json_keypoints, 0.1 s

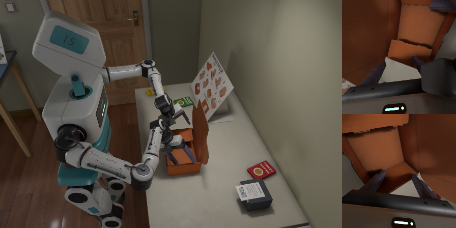R 522 -90 69, 49 -16 -85, 80 -29 52, 97. L 511 107 117, 35 22 -91, -84 -36 -41, 97. Base. Camera 447 -921 1156, 1 74 -67, 100 -3 -2
{"right": {"points": [462.4, -70.6, 171.7, 474.6, -72.8, 38.7, 568.7, -107.1, 99.7]}, "left": {"points": [468.0, 80.9, 226.1, 461.6, 86.2, 92.8, 559.5, 128.6, 141.3]}, "base": [0.0, 0.0, 0.000]}

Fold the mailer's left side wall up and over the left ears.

{"right": {"points": [465.7, -72.6, 170.0, 474.4, -73.9, 36.8, 569.7, -109.1, 94.8]}, "left": {"points": [465.4, 85.1, 217.8, 466.7, 90.2, 85.3, 558.4, 132.0, 135.7]}}
